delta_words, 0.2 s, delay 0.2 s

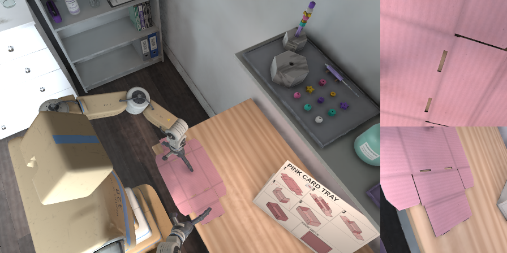R 41 1206 216, 38 60 70, 83 -56 2, 126, tips 0 -87 138, 0 86 139. L -32 1291 499, -1 100 0, -73 0 69, 126, tips 0 102 126, 0 -102 129. Base. Camera 2058, 2 88 47, 100 -3 0

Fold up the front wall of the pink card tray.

R left 31 down 30 away 46 tipaway 2 cw 4 tipright 4t500500500i500500500 L left 1 down 19 near 1 tipaway 0t500499501i500500500 B500500500
